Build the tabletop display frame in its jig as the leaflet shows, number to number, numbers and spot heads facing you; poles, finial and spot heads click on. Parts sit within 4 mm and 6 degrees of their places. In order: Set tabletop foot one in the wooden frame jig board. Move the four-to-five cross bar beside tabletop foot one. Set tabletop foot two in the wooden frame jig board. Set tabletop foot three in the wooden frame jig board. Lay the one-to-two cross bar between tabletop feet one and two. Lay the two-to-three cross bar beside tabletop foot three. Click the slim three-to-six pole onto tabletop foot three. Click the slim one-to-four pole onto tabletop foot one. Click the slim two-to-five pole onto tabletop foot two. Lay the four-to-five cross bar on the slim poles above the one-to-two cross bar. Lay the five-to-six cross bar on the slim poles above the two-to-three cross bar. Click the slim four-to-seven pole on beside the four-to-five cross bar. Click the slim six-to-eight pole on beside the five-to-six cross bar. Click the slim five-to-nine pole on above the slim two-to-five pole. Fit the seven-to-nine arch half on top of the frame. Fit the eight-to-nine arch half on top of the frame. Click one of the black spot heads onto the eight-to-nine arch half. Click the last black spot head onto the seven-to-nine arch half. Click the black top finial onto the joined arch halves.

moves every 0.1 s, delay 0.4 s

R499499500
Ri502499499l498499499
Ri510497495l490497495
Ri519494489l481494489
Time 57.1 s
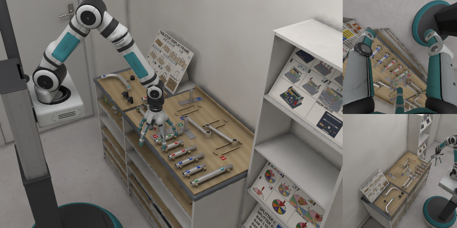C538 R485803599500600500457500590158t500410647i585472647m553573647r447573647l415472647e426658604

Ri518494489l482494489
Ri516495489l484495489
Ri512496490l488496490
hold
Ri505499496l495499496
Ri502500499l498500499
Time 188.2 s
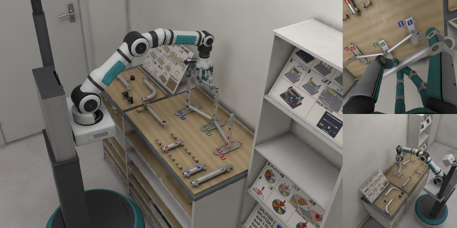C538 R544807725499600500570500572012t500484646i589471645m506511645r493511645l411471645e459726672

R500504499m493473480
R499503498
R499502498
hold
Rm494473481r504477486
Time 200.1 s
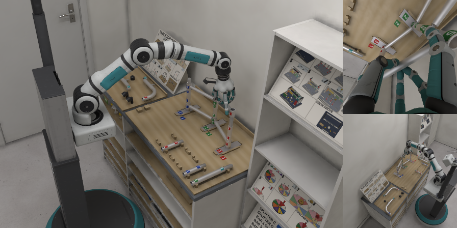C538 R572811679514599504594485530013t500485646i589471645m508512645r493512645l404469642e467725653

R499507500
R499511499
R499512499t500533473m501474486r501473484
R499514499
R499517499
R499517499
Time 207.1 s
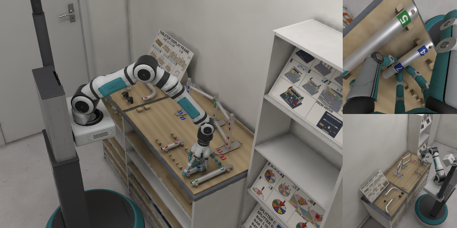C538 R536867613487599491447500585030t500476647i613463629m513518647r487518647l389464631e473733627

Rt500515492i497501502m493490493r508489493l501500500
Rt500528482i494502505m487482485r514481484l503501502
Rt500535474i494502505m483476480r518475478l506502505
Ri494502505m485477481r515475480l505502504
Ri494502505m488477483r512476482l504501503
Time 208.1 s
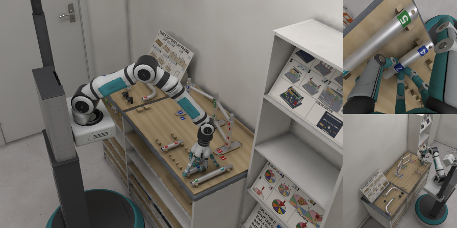C538 R536867613487599491447500585017t500480646i604466636m507513645r494514645l400467640e473732627

R496469527500497493500i493502504l502500501
R494468542501496489500i494502503r509474482l504501503
R493468552503496485500i495502502l505502503
R493468557504497482500m491475483l503501502
R493468557505498481500r508474482l499500499
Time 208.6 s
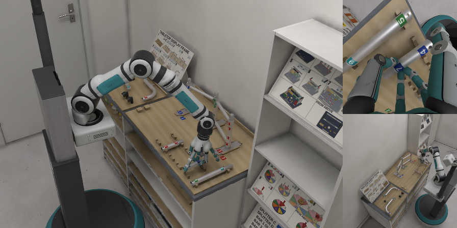C538 R536855617491599491446503584017t500480646i595469642m507513645r493514645l401468640e465722631

R492468556507498480500l500500499
R492469556508498479500
R493469556510498478500m492475483r508473482l503501501
R493469556511498478500r507473482l505502502
R493469555513498479500
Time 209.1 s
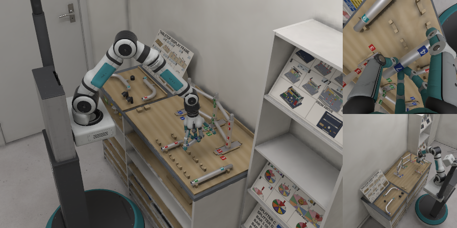C538 R534840643518598496444513582017t500480646i589471645m507513645r493513645l405469643e449708640

R493470556514498479500m493475484r507473483l504501502
R494470556515498480500
R493469558515497481500
R494469558516496482500
R494470557517496483500m494475484r505473483
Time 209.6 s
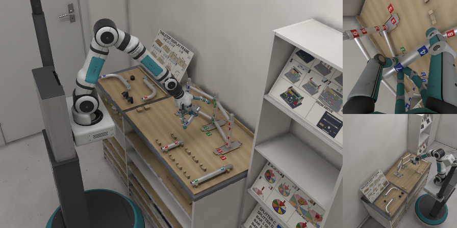C538 R530823673554583515448520583017t500480646i589471645m507513645r493513645l409471644e428698645

R495470557517496484500
R495470556516495485500
R495470556516494486500m495475485
R495471555516494487500
R496478548513495490500
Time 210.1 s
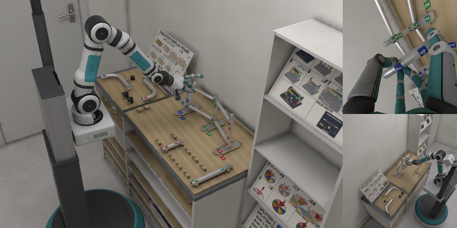C538 R527805707578549539449512585017t500480646i589471645m507513645r493513645l411471645e421696650

R497486539509496493500t500534475m496475485r504473483
R498498523505497496500
R499506509
R500506501501499500500t500534474m497475485r503473483
hold
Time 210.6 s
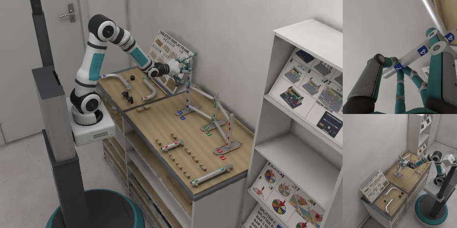C538 R524791735581521555444502583017t500480646i589471645m507513645r493513645l411471645e424699658

hold
Rm498475485r502473484
hold
hold
hold
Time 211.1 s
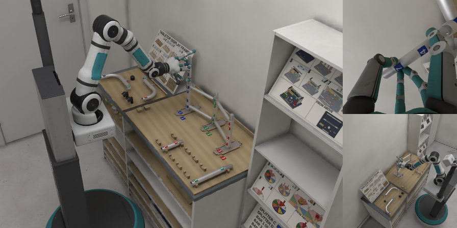C538 R524792741580516558441500581017t500480646i589471645m508513645r493513645l411471645e428701662

R500499497m499475486r501472484
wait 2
Rr500472484
hold
R499500499500501499500
R499501499500504499500m500475487r499472485
R500503498500504499500
R500503498
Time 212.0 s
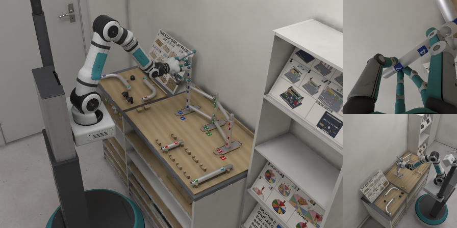C538 R524792741580516558441500581017t500480646i589471645m508513645r492513645l411471645e428701662

R500504498
R499505499m502475487
R499505499
R499505499
R500504498t500535473r498472485
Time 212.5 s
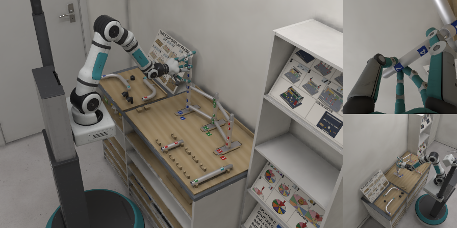C538 R524793741582515555445501583017t500480646i589471645m508513645r492513646l411471645e429702664

R500504498
R500505498
R499505499
R499505499m503475487r497472485
R499504499
